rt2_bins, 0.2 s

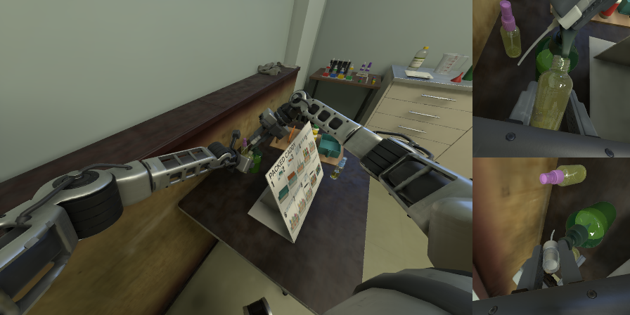R 581 -265 168, 25 61 -75, -27 -70 -66, 21. L 544 -219 91, 39 -62 -68, -83 -55 2, 38. Base. Head -19 41. Camera 117 -26 528, 71 -25 -66, -33 -95 0

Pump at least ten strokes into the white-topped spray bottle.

0 129 129 146 128 128 128 255 127 129 129 128 128 128 255 128 128 128 128 128
